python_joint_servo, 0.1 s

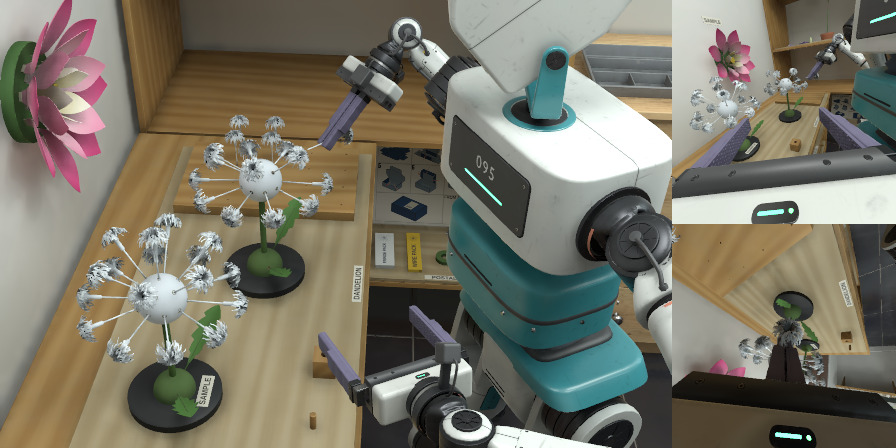R joints -45 15 93 129 -80 97 127, 180 -491 1004, 71 17 -68, -32 94 -11, 1. L joints 50 72 -66 119 156 -45 90, 360 79 1064, -1 -98 -17, -100 1 0, 128. Torso joints 392. Base. Camera 781 881 1924, -33 -73 -60, -91 41 1
right.servo_j([-0.777, 0.264, 1.624, 2.250, -1.394, 1.698, 2.216])
right.gripper.move(0.001)
left.servo_j([0.879, 1.261, -1.155, 2.078, 2.720, -0.786, 1.576])
left.gripper.move(0.128)
torso.move(0.392)
base.move(0.000, 0.000, 0.000)

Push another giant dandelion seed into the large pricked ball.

right.servo_j([-0.790, 0.305, 1.525, 2.291, -1.387, 1.660, 2.553])
right.gripper.move(0.000)
